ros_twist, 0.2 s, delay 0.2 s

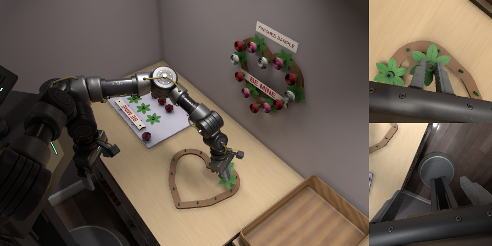R 316 21 419, 0 0 -100, 0 -100 0, 110. L 693 310 73, 31 -12 -94, -36 -93 0, 19. Base. Camera 700 -454 1190, -16 67 -72, 98 22 -2

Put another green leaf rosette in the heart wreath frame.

right_twist: {linear: {x: 0.000, y: 0.000, z: 0.000}, angular: {x: 0.00, y: 0.00, z: 0.00}}
right_gripper: {position: 0.110}
left_twist: {linear: {x: 0.019, y: -0.020, z: -0.028}, angular: {x: 0.00, y: 0.03, z: -0.05}}
left_gripper: {position: 0.000}
cmd_vel: {linear: {x: 0.000, y: 0.000}, angular: {z: 0.00}}
